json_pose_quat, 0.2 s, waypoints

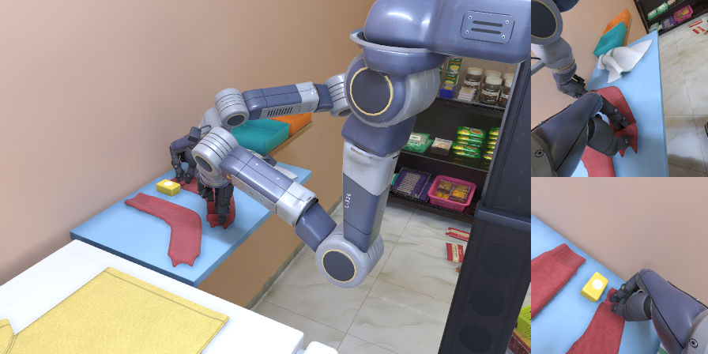R 604 -22 17, 4 0 -100, 100 -2 4, 0, tips 15 39 125, 25 51 126, 6 53 126, -10 40 66, -22 39 59. L 440 68 16, 2 -2 -100, -53 85 -3, 13, tips 15 -24 124, 24 -49 125, 6 -54 125, -10 -40 66, -21 -39 60. Base. Camera -77 908 615, 39 -80 -46, -89 -46 5
{"right": {"position": [0.604, -0.022, 0.017], "rotation": [0.013, 0.713, 0.701, 0.015], "gripper": 0.000, "thumb": [0.015, 0.039, 0.125], "index": [0.025, 0.051, 0.126], "middle": [0.006, 0.053, 0.126], "ring": [-0.010, 0.040, 0.066], "little": [-0.022, 0.039, 0.059]}, "left": {"position": [0.440, 0.068, 0.016], "rotation": [0.009, -0.276, 0.961, -0.015], "gripper": 0.013, "thumb": [0.015, -0.024, 0.124], "index": [0.024, -0.049, 0.125], "middle": [0.006, -0.054, 0.125], "ring": [-0.010, -0.040, 0.066], "little": [-0.021, -0.039, 0.060]}, "base": [0.000, 0.000, 0.000]}

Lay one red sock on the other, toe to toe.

{"right": {"position": [0.605, -0.023, 0.014], "rotation": [0.012, 0.713, 0.701, 0.010], "thumb": [0.016, 0.052, 0.121], "index": [0.022, 0.044, 0.123], "middle": [0.006, 0.046, 0.123], "ring": [-0.010, 0.040, 0.064], "little": [-0.021, 0.039, 0.058]}, "left": {"position": [0.439, 0.068, 0.013], "rotation": [0.003, -0.279, 0.960, -0.019], "gripper": 0.007, "thumb": [0.015, -0.025, 0.124], "index": [0.024, -0.048, 0.125], "middle": [0.006, -0.048, 0.125], "ring": [-0.010, -0.040, 0.067]}, "base": [0.000, 0.001, 0.000]}
